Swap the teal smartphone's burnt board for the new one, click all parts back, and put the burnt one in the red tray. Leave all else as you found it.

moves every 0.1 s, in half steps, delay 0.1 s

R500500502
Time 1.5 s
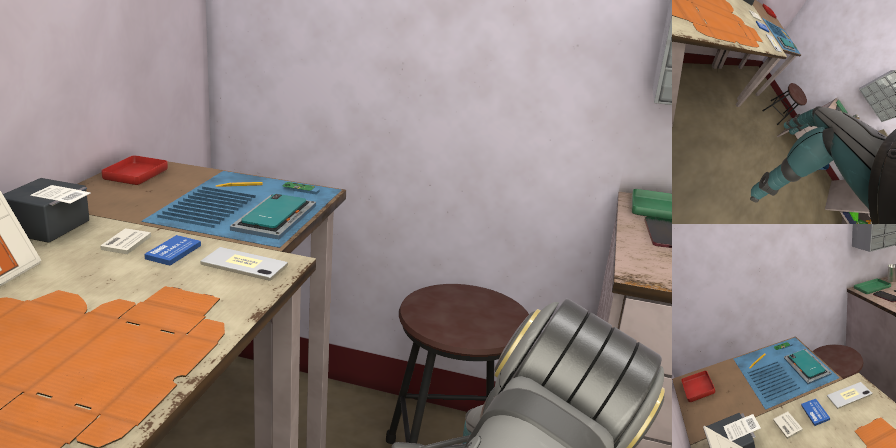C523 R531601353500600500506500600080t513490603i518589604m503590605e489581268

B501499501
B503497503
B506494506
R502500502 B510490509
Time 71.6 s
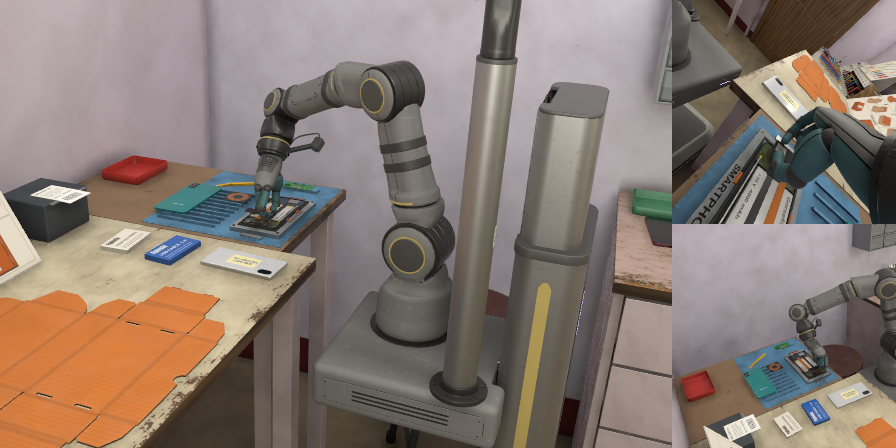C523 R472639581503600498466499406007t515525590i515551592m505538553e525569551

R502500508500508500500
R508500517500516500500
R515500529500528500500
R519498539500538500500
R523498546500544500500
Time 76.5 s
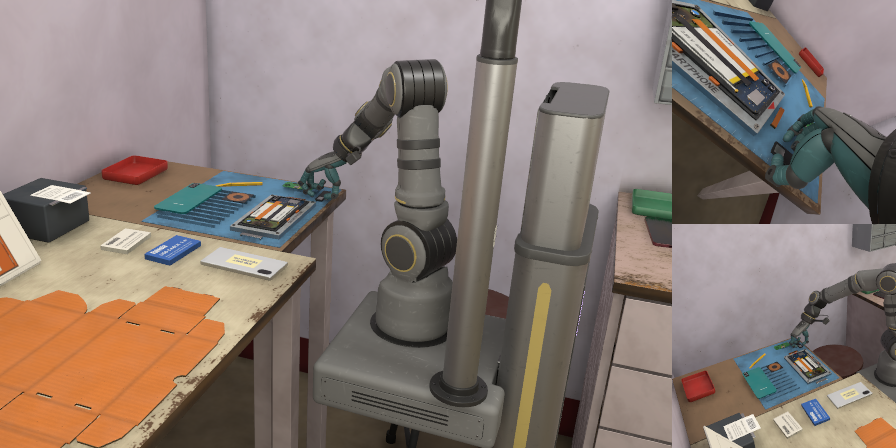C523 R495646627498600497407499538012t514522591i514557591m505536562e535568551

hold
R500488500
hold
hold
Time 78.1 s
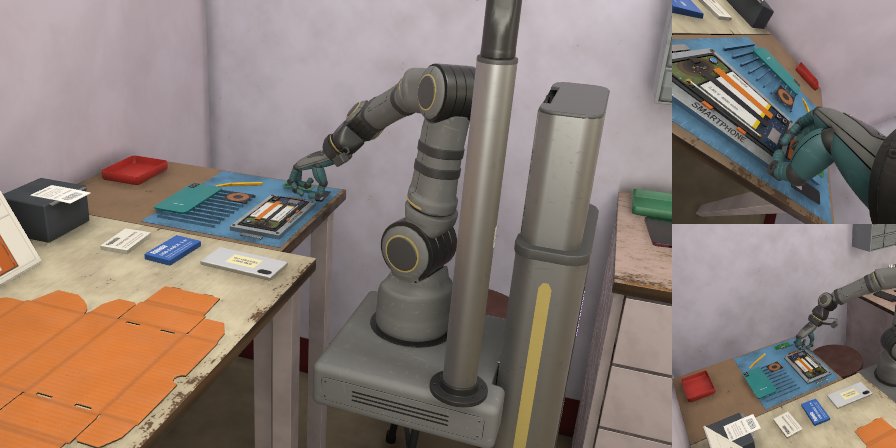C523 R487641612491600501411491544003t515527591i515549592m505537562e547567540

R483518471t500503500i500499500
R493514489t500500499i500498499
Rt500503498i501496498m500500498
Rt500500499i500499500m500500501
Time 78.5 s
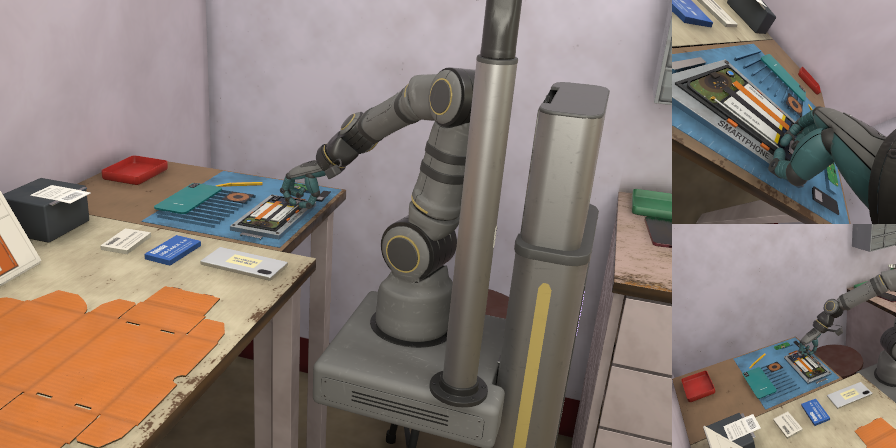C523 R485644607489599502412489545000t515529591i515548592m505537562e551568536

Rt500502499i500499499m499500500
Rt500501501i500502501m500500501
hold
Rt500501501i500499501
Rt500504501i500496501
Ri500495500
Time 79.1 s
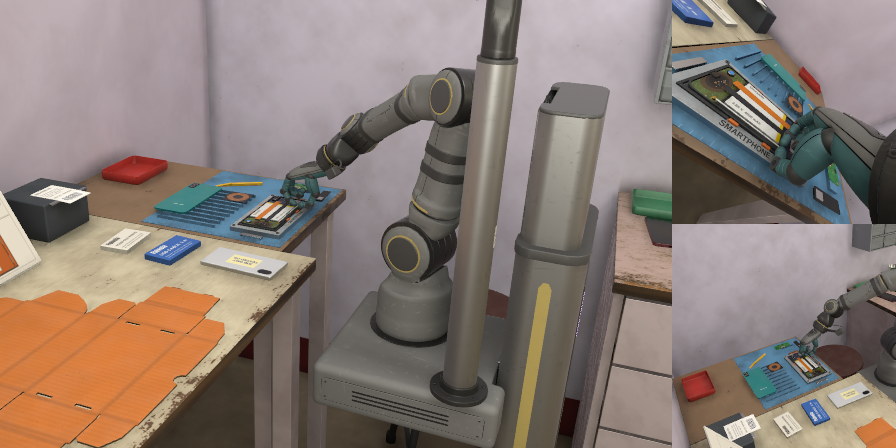C523 R485644607488599502412489545000t515532590i516547592m505537562e551568536

Rt500504500
Rt500499500i500499499
Rt500502499i501497498m500500499
Rt500503498i501496497m500500498
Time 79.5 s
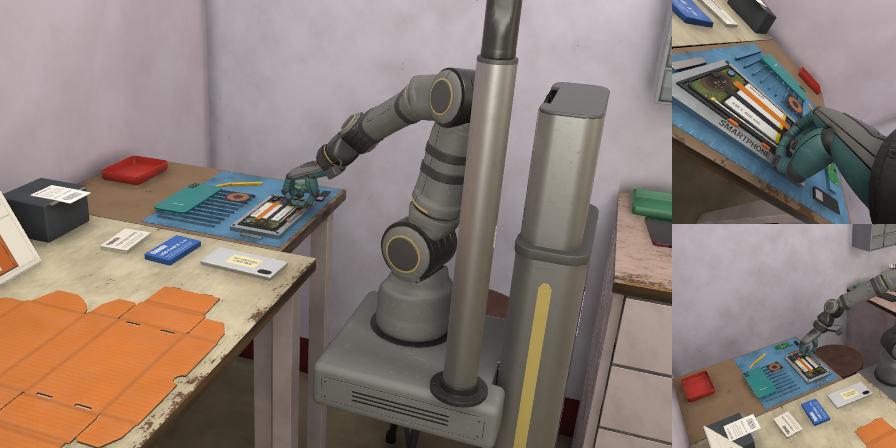C523 R485644607488599502412489545000t515534590i516544592m506537562e552568536

Rm500500497
Ri500497498m500500497
hold
Rm500500498
hold
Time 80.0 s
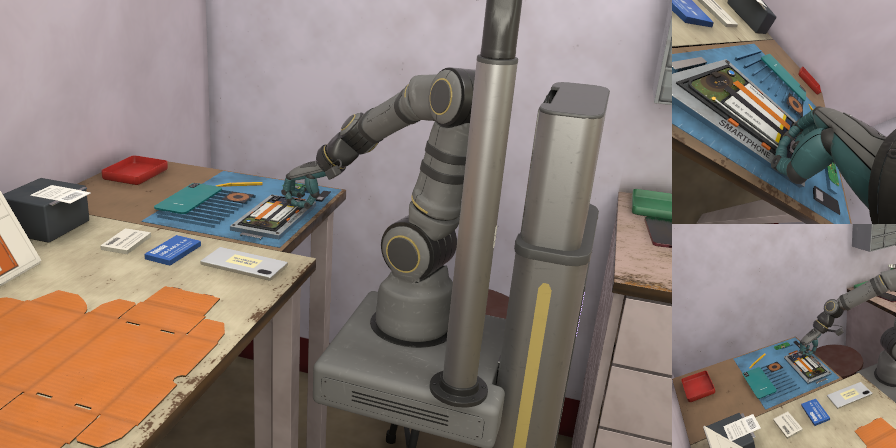C523 R485644607488599502412489545000t515534590i516543591m506537559e551568536

hold
hold
R498500502
hold
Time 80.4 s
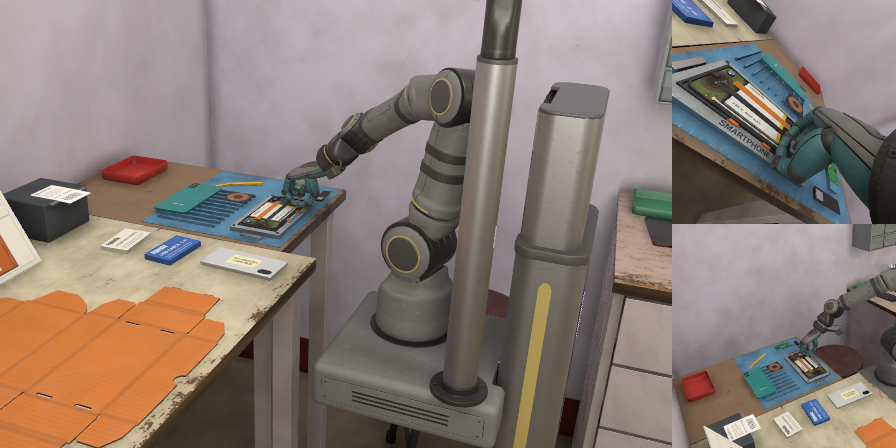C523 R485644607488599502412489545000t515534590i516543591m506537557e551568536

R498498502
hold
hold
R498498500
hold
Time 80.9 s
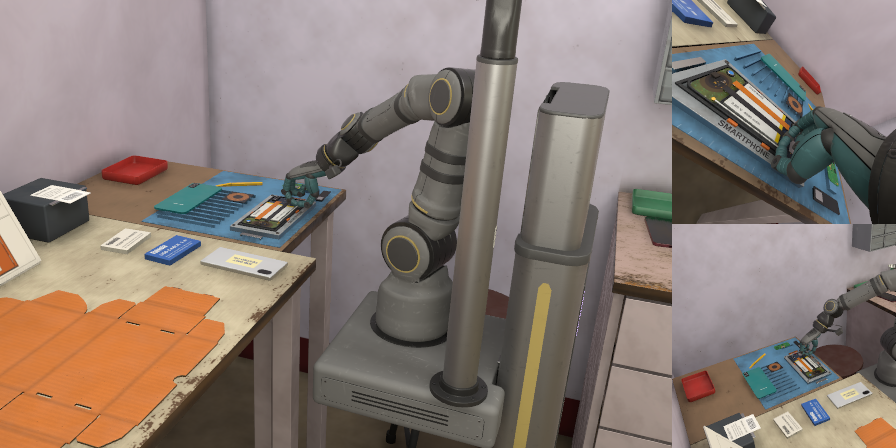C523 R485644607488599502412489545000t515534590i516543591m506537557e551568536

R498498500
R500496500
hold
R500494502
R498494502
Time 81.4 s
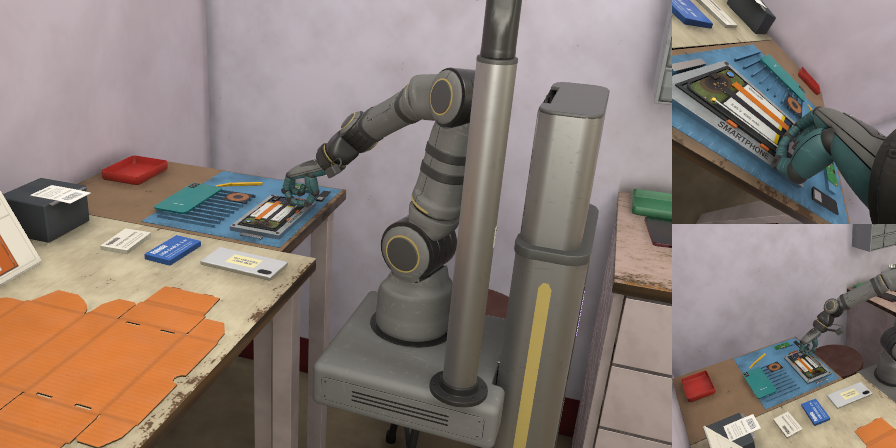C523 R485643607488599502412489545000t515534590i516543591m506537557e552568536

R498490502
R498486500
R500480500t501504498i501496498m500500499
R500476500
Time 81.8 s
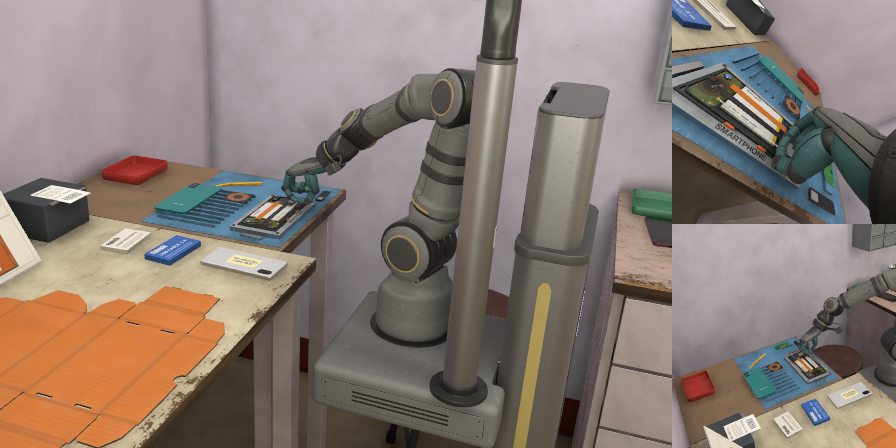C523 R485642607488599502412489545000t515534590i516543591m506537557e552568535

R500480500t501506497i501495497m500500498
Rm500500498
Rt501507496i501494497m500500498
Rm500500498
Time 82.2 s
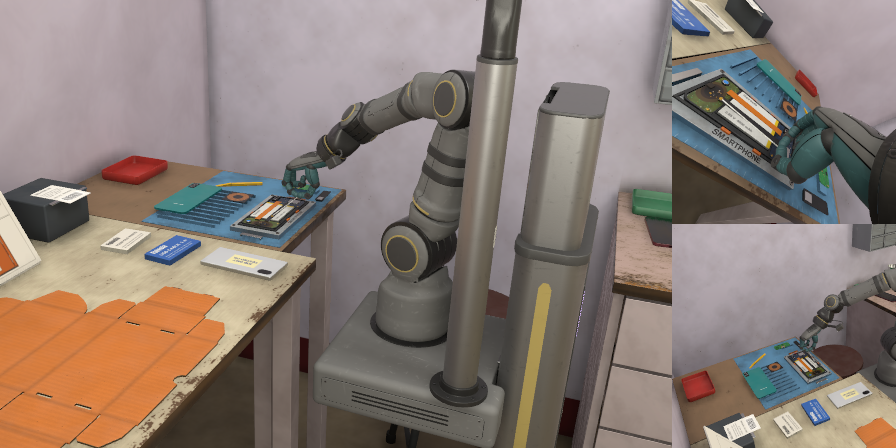C523 R485639607488599502412489545000t515534590i516543591m506537555e553568534

hold
hold
R467496507498498500500m500501499
R433494513496496501500
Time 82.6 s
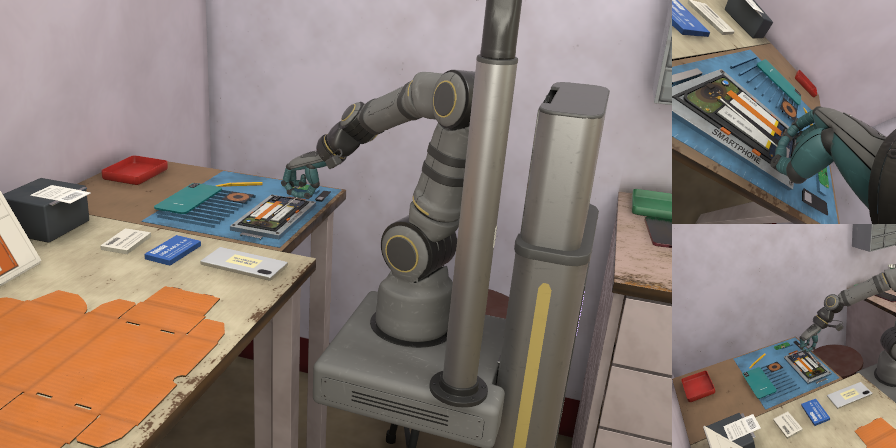C523 R485639607488599502412489545000t515534590i517543591m506537554e553568534

R402494518496492501500
R385496519497490503500
R380496521497490503500
R376498522497490503500
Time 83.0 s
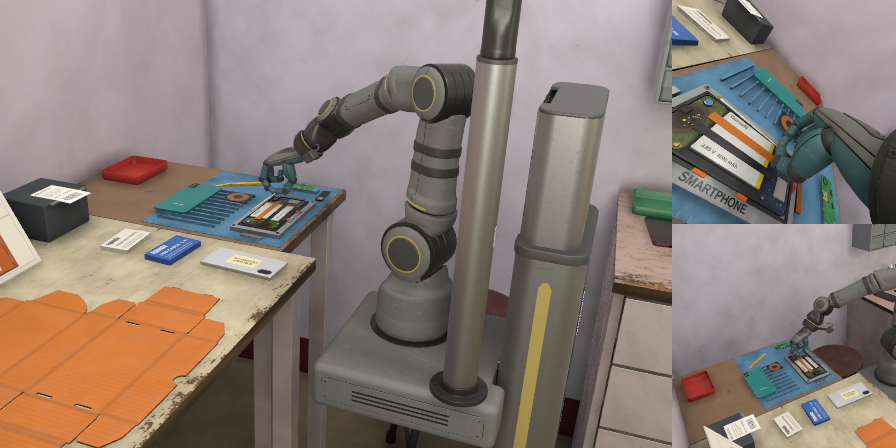C523 R471638609488599500410489542000t515534590i517543591m506538553e545567540

R375498520497490503500
R377500519497490503500
R393508518497492505500
R413520513497494503500
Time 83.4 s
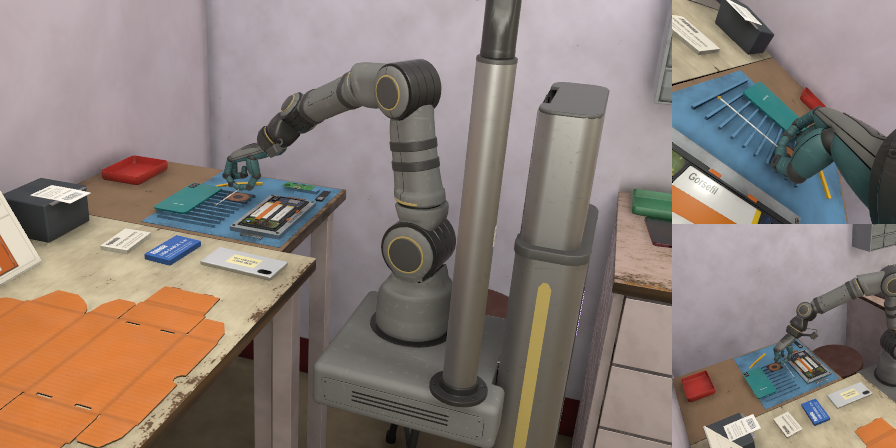C523 R454638612488599497408490538000t515534590i517543591m506538553e531568548

R445536510498496502500
R470544505
R488542503
R496530501
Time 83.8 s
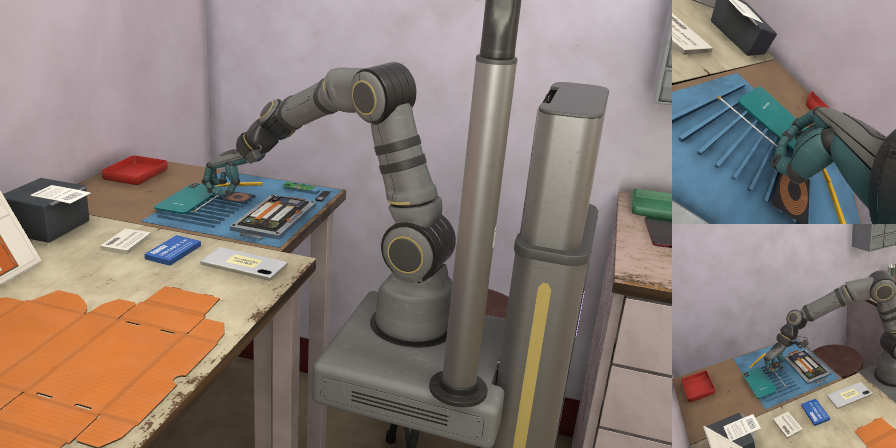C523 R443643613487599495407489535000t515534590i517543591m506538553e522570553

R500518502
hold
hold
R500500500
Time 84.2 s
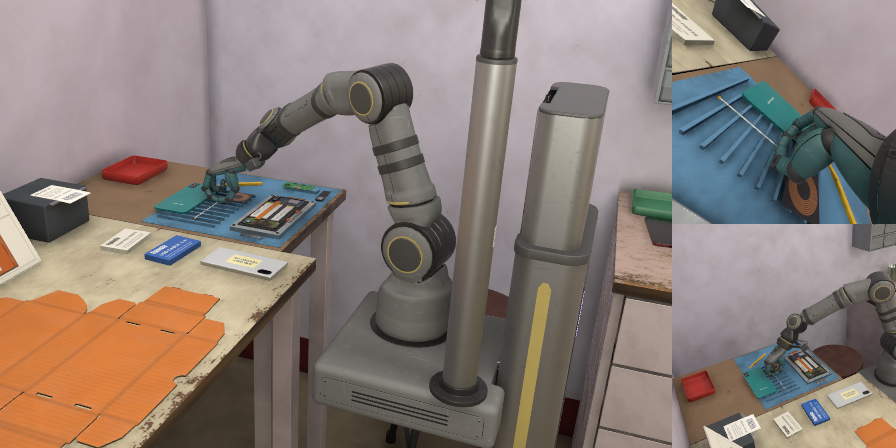C523 R443646614486599495407489535000t515534590i517543591m506538553e520571555

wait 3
Rt501506497i500496498
Rt500502499i500499499
Rt500499500i500501500
Rt500498500
Rt500497500i500502500
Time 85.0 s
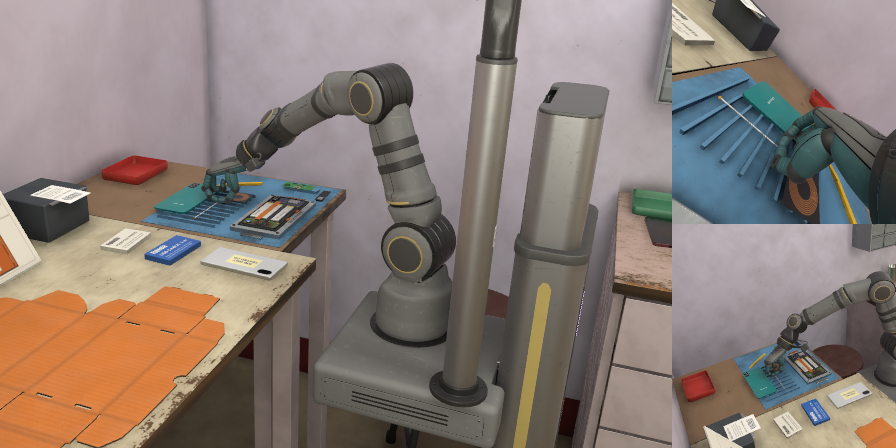C523 R443646613486599495407489535000t515534590i517543591m506538553e521571555

Rt500495500i500506500m500499502
Rt500497500i499506500m500499506
Rm500498506
Rm500500505
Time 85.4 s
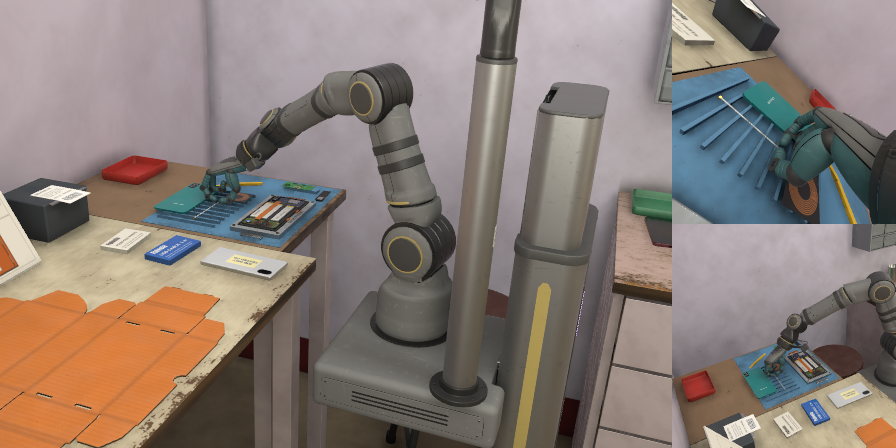C523 R443646613486599495407489535001t515530590i516549591m506537557e521571555

Rm500500504
hold
R500498500
R500494500
R500484500
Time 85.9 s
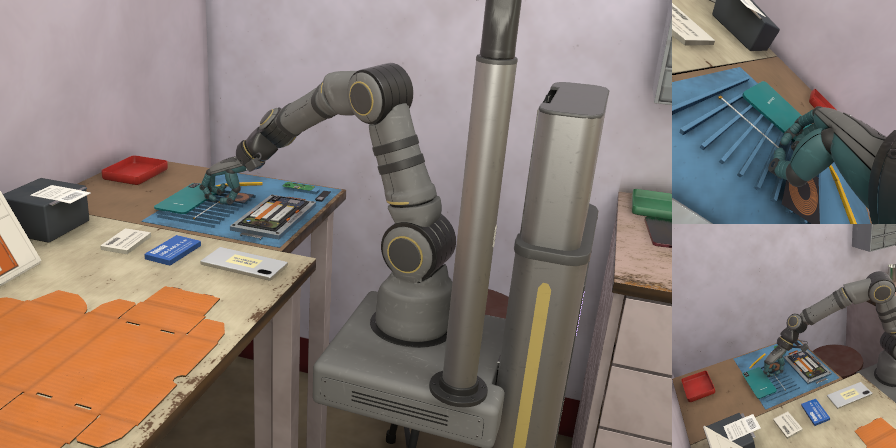C523 R443646613486599495407489535001t515529590i516550592m506536562e521571555

R500478500
R500480500
Rm499500501
hold
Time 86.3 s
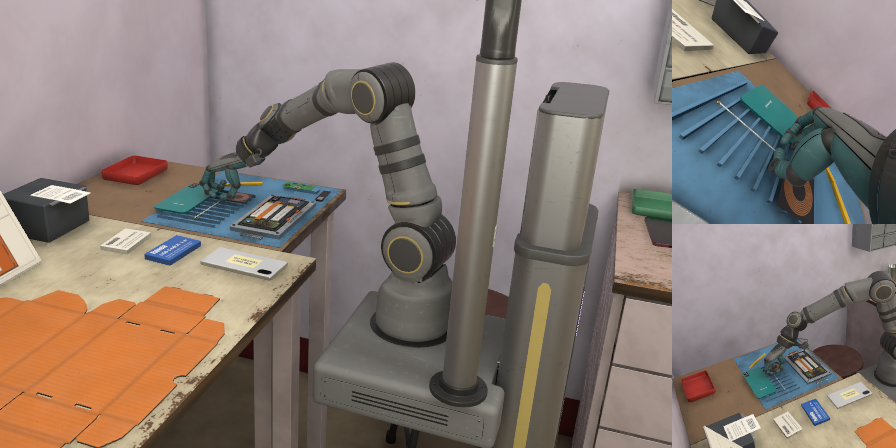C523 R443643613486599495407489535001t515529590i516550592m506536562e521571554

R498498502
hold
hold
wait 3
R532494495502500500500t499498500i499502500
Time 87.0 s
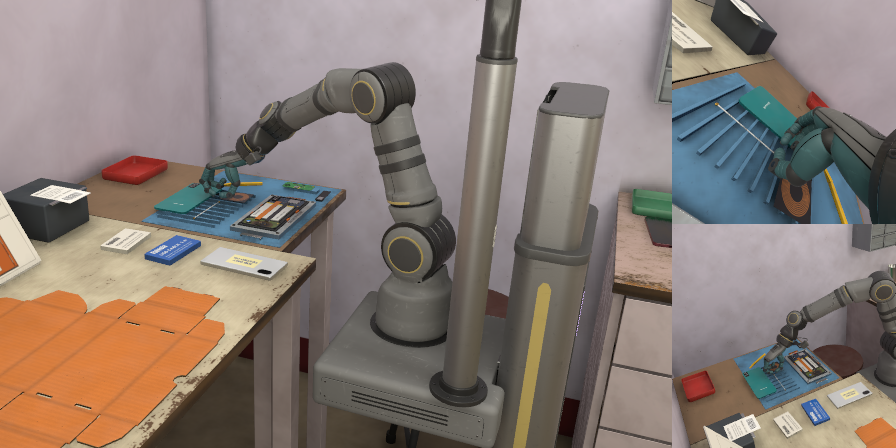C523 R443643614486599495407489535001t515529590i516550592m505536562e521571554

R564490492
R602488488504500499500t500498500
R622490485503500497500
R633494483505500497500
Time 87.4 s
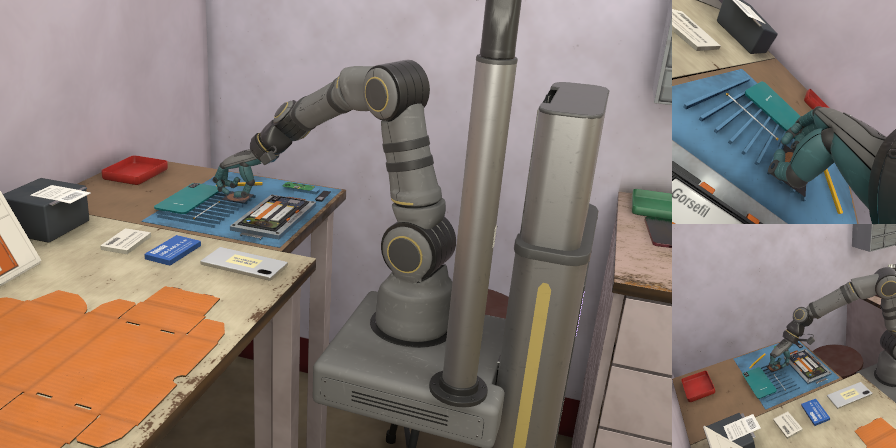C523 R452641612486599497407488535004t515527590i515552592m505536563e527569551

R635498482505500495500
R624506485
R604514487503500495500
R568520491
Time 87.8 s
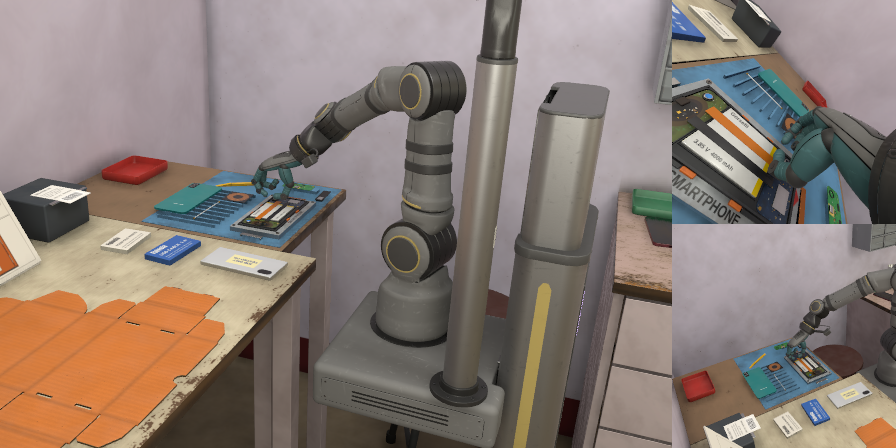C523 R473641610488599500407489535004t515527590i515552592m505536563e540566544

R536520496
R512516497
hold
R500504500
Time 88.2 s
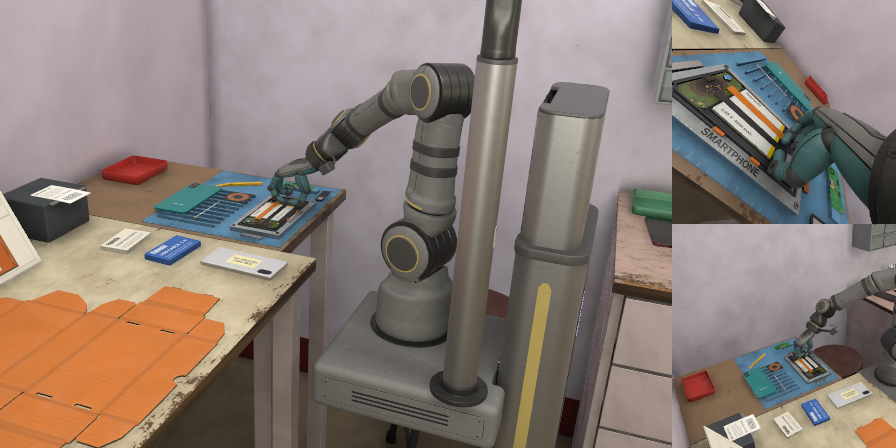C523 R479644609489599500407489535004t515527590i515552591m505536563e544567541

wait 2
Rt500505500i501495500
hold
Rt500505500
Ri500497500
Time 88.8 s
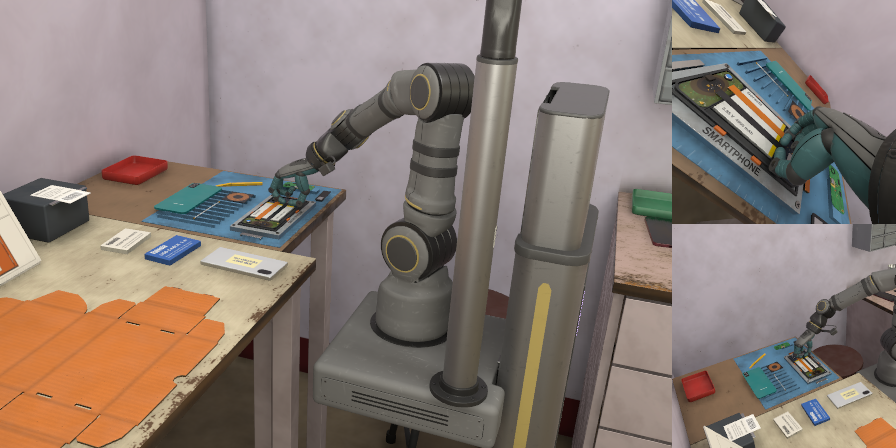C523 R479644609489599500407490535000t515531591i516549592m505536563e544567541

Rt500500499i500498499m500500499
Rt500502498i500496498m500500498
Rm501500497
Rt501503498i501496498
Rt501504498i501495498m500500497
hold
Rt500505498m500500497
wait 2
Rm500500497
R500500502
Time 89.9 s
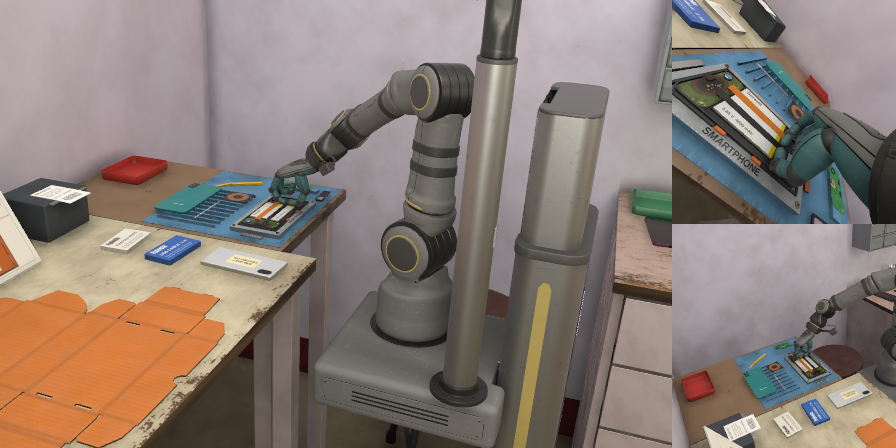C523 R479644609489599500407490535000t515530590i516548592m506536556e544567541

R500498502
hold
Rm500501499
hold
R500496502
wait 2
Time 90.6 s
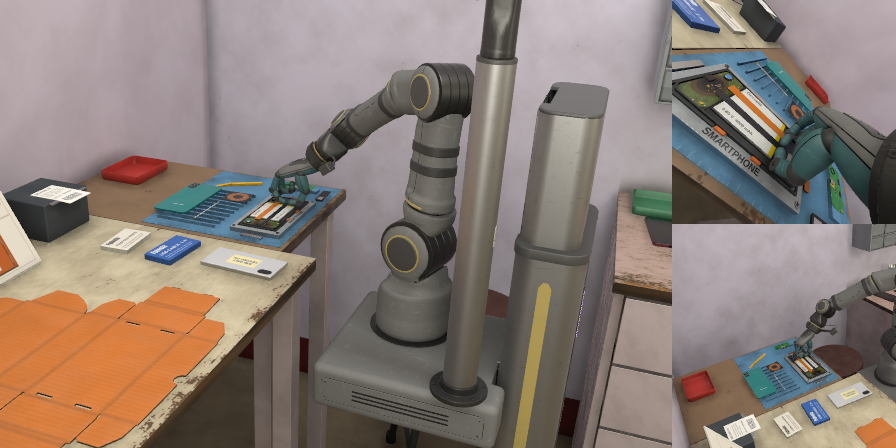C523 R479644609489599500407490535000t515531590i515548592m505537553e544567541

R498496500
R498496500498500500500
R498494500
R500490500496500501500
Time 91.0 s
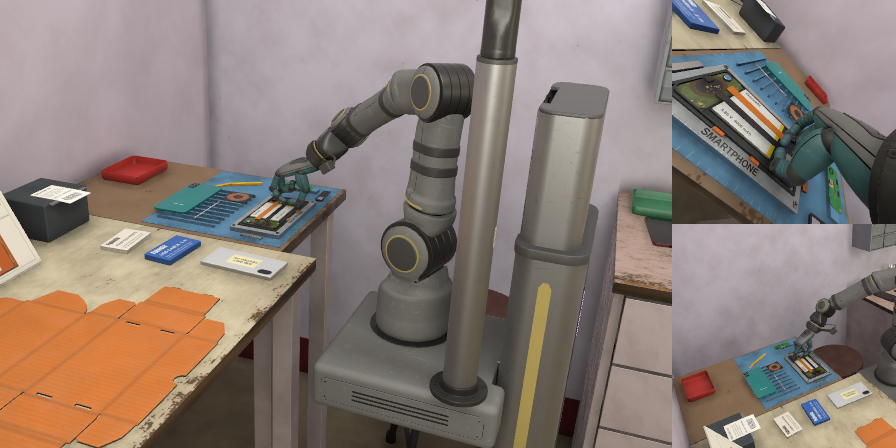C523 R479643609489599500407490535000t515531590i515548592m505537553e544567541

R500486502496500501500
R500480502496500501500
R500478502496500501500
R498482500
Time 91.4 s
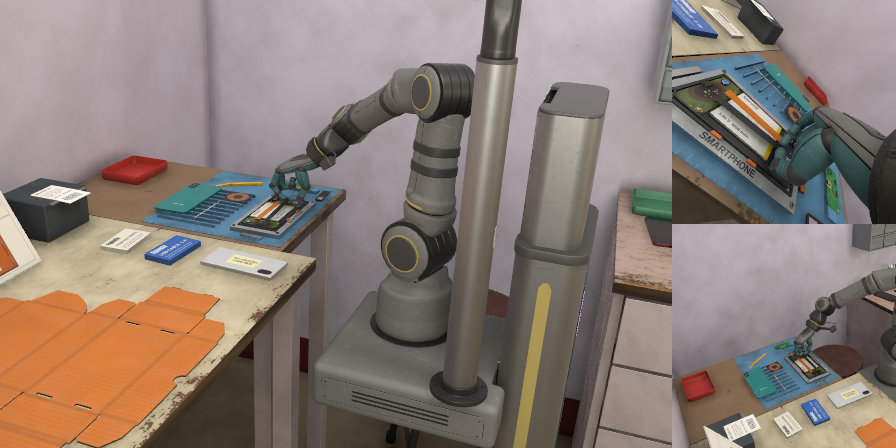C523 R479641609489599498407490536000t514531590i515548592m505537553e545567541

hold
hold
hold
hold
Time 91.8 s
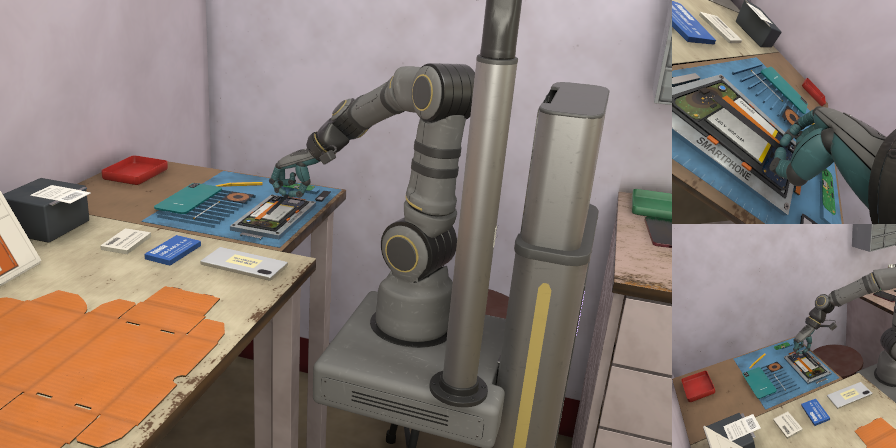C523 R479639609488599497407490536000t514531590i515548592m505537553e545567540

R469494499498500502500t501504498i501495497
R438490495498502502500t501503498
R404490491t501503499i501496498
R387494488498502500500m500500501
R376496487498502500500i500497498
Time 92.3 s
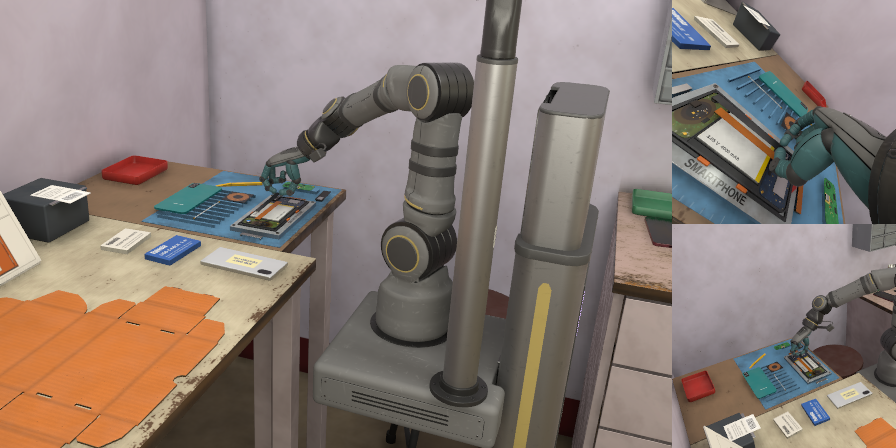C523 R472638608487599497407489536000t515530590i516547592m505537553e542566542

R374498487498502500500
R385504489m500500501
R403514489498502502500
R435532494
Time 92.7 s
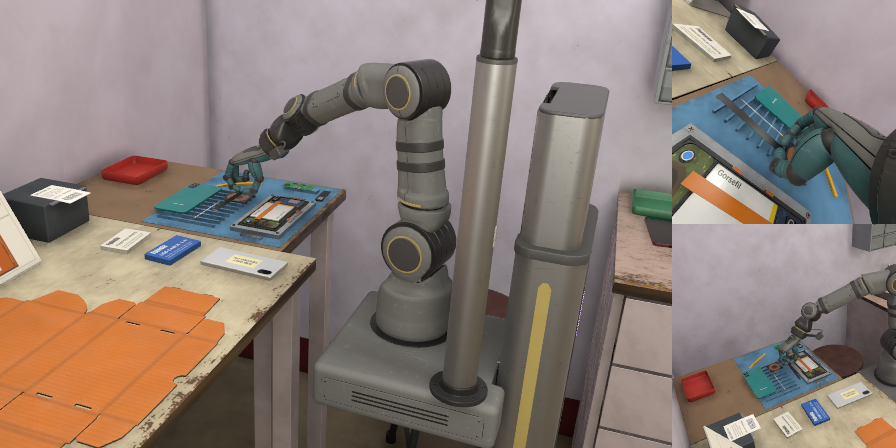C523 R453638606488599496408491537000t515530591i515547591m505537554e533567547

R464544496i500498499m500500501
R485544499
R496534501
Rt500503498
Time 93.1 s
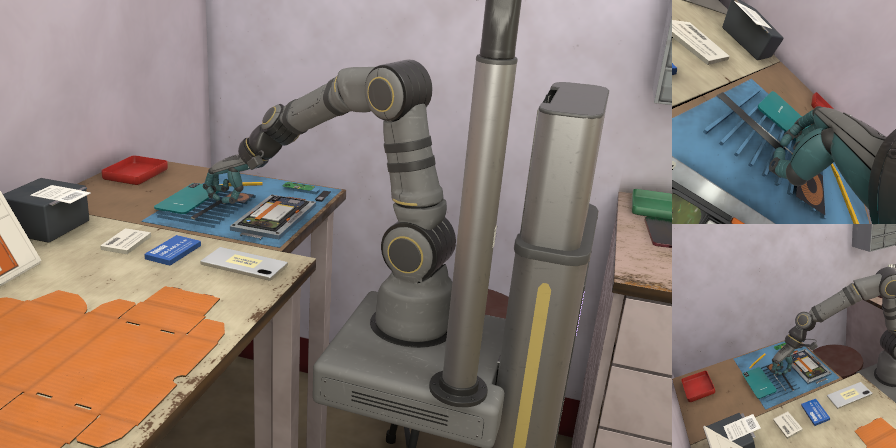C523 R445643605487599495408490538000t515530591i515548591m505537555e527568550

hold
hold
hold
Rt500502499
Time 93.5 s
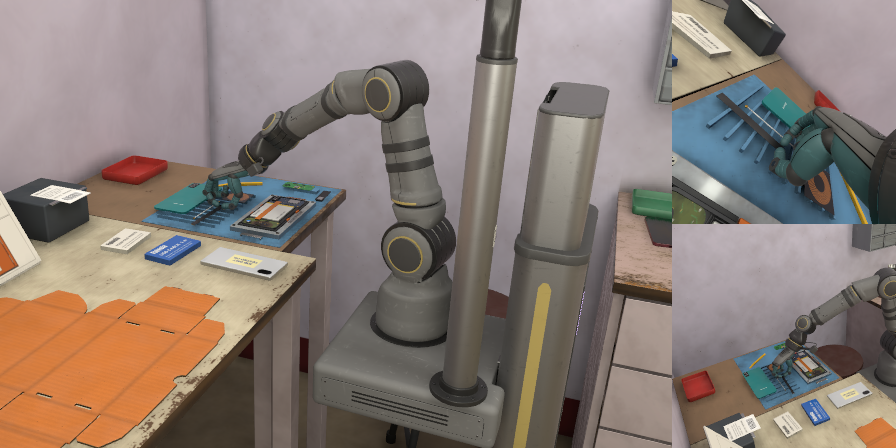C523 R445646605487599495408490538000t515530591i515548591m505537555e526569550

Rt500501500i500499500
Rt500499500i500501500
Rt500498500i500502500
Rt500497500i500503500
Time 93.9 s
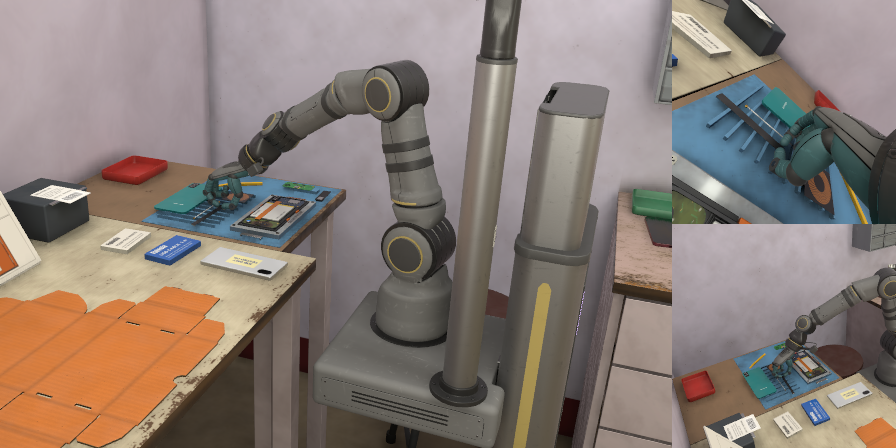C523 R445646605487599495408490538000t515530591i515548592m505537555e526569550

Rt500497500i499504500m500499503
Rm500500505
Rm500500505
Rm500500504
